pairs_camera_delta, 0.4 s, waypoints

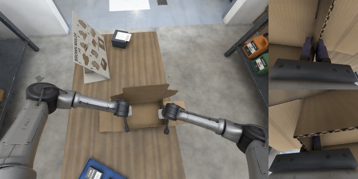R 189 165 790, -1 29 96, -100 7 -3, 3. L -63 150 771, 0 30 95, -100 7 -3, 17. Base. Head 3 68. Camera 1619, 0 -38 -93

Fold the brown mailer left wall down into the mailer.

R: position x=-1 y=+4 z=+4 rotation rx=+0.1 ry=+0.1 rz=+0.3 grip=-2 | L: position x=-1 y=-1 z=-10 rotation rx=+0.2 ry=+0.3 rz=-0.2 grip=+4 | base forward=+0 left=+0 turn_left=+0.0 | head pan=-0.1 tilt=-0.2
